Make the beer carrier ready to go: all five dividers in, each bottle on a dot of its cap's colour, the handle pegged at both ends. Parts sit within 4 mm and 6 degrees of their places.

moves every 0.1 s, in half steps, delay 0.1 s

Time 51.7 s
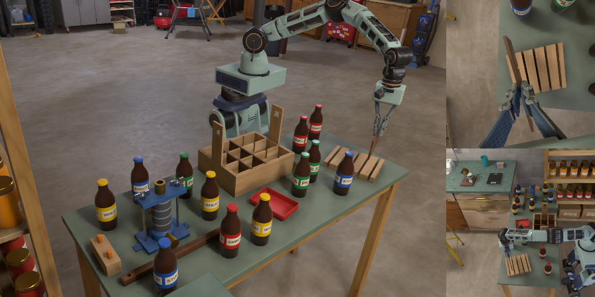C530 R652649560501600500414501551005e615553635

R418436503500476502500
R412444502500474502500e462444515
R408454501500472502500e458446512
R404460502500468502500e452446507
R402462503500466502500
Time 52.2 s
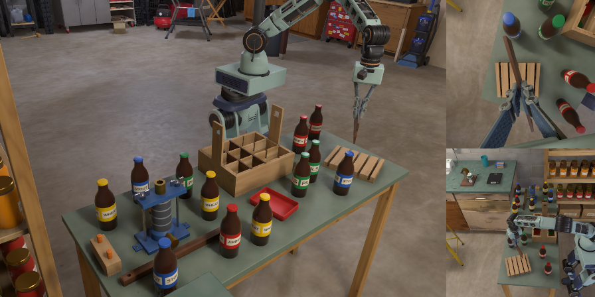C530 R627632560501600500404501527005e604535640

R402462503500466502500
R404464502500466502500
R406466502500464502500
R406466502500464502500
R406466504500466502500
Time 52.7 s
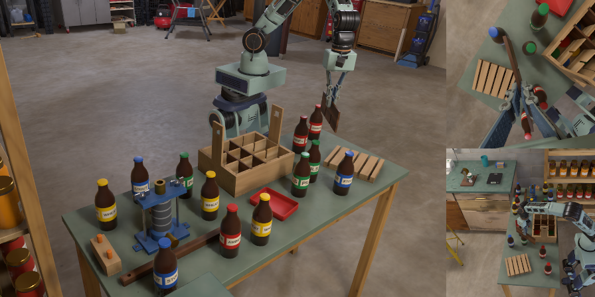C530 R603623561501600500400501497005e587520641

R406464504500466502500
R404464502500464502500
R400464501500466502500
R402468503500468502500e450482508
R402478503500468502500
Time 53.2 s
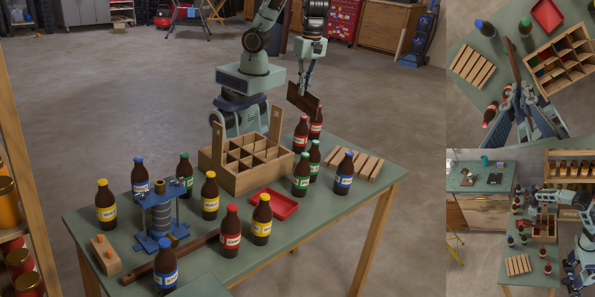C530 R573612562501600500408501462005e569511643

R404492502500470502500
R410510503500476502500
R420528502500480502500
R438550500500484502500
R453570501500490500500
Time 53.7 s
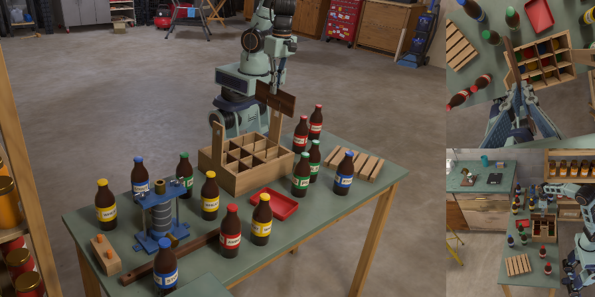C530 R549615562500600501419501441005e560509642

R469588501500494500500
R482598500
R494600499499498502500
R498592499e529532448
R500576500
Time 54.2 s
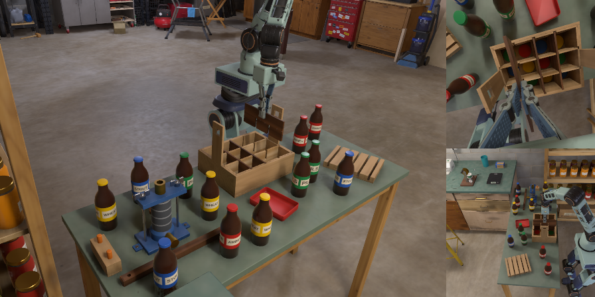C530 R543640563500600502422501437005e565515629

R500556500
R500530502
hold
hold
hold
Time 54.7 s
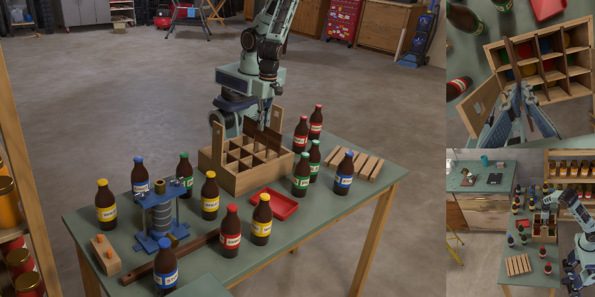C530 R543650563500600501422500437005e568520621

R502512500500502500500
R502526500
R500530500
R499528502
R499536502
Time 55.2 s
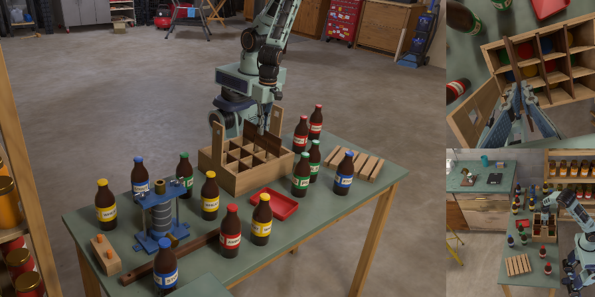C530 R543655563500600501422500438005e569522618

R500544502
R502540500
R500532500
R500532500
R500538500
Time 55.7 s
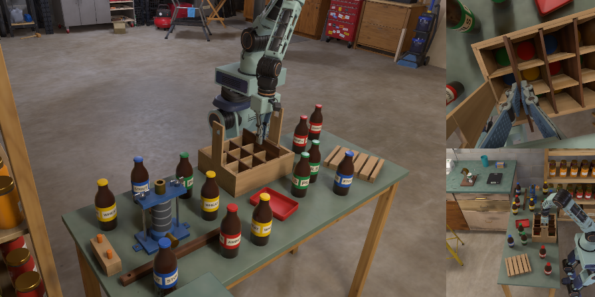C530 R543665563499600501422500438005e569527612

R502540500e504524472
R500536500
R500522502
hold
hold
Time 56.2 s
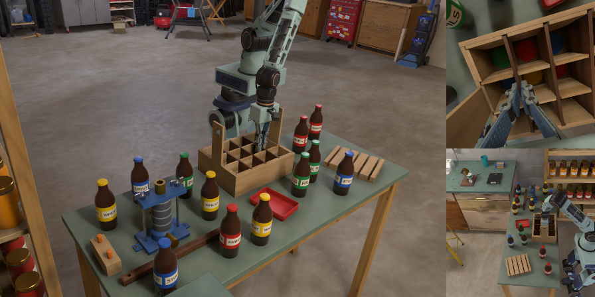C530 R543674563500600501422500438005e569532605

hold
R502500500500500500520
hold
R500500500
hold
hold
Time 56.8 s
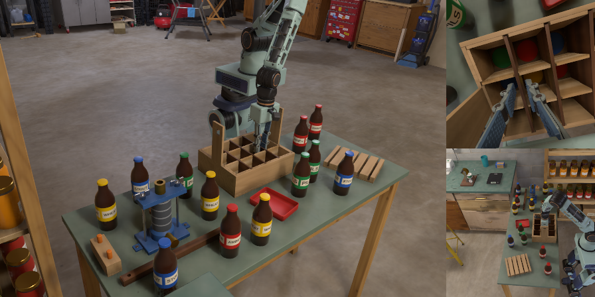C530 R544674563499600501422500438026e570532605

hold
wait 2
R501482496500498500532
R501464487500494500500
R506458472500484500500
R508464457500474500500
